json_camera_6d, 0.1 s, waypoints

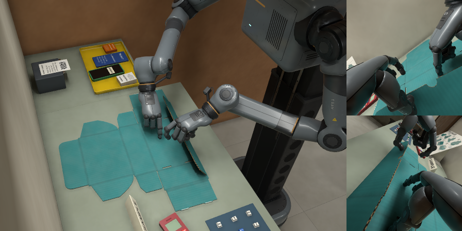R -72 37 1331, -5 72 69, 21 68 -70, 69, tips 17 -13 121, 29 102 124, 6 43 75, -13 40 67. L 17 81 1210, -34 77 54, 82 -5 57, 35, tips 21 -12 113, 27 -82 114, 6 -44 75, -13 -40 67. Base. Camera 979, 5 -71 -70
{"right": {"position": [-0.072, 0.037, 1.331], "rotation": [0.975, -0.109, 0.192, 0.214, 0.682, -0.699], "gripper": 0.069, "thumb": [0.017, -0.013, 0.121], "index": [0.029, 0.102, 0.124], "middle": [0.006, 0.043, 0.075], "ring": [-0.013, 0.040, 0.067]}, "left": {"position": [0.017, 0.081, 1.210], "rotation": [-0.466, -0.640, 0.611, 0.817, -0.045, 0.575], "gripper": 0.035, "thumb": [0.021, -0.012, 0.113], "index": [0.027, -0.082, 0.114], "middle": [0.006, -0.044, 0.075], "ring": [-0.013, -0.040, 0.067]}, "base": [0.000, 0.000, 0.000]}

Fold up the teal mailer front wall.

{"right": {"position": [-0.070, 0.045, 1.345], "rotation": [0.976, -0.112, 0.187, 0.211, 0.697, -0.686], "gripper": 0.055, "thumb": [0.017, -0.008, 0.122], "index": [0.028, 0.090, 0.127], "middle": [0.006, 0.043, 0.076], "ring": [-0.013, 0.040, 0.068]}, "left": {"position": [-0.011, 0.094, 1.220], "rotation": [-0.272, -0.688, 0.673, 0.871, 0.121, 0.476], "gripper": 0.033, "thumb": [0.018, -0.013, 0.113], "index": [0.027, -0.082, 0.114], "middle": [0.006, -0.044, 0.075], "ring": [-0.013, -0.040, 0.067]}, "base": [0.000, 0.000, 0.001]}
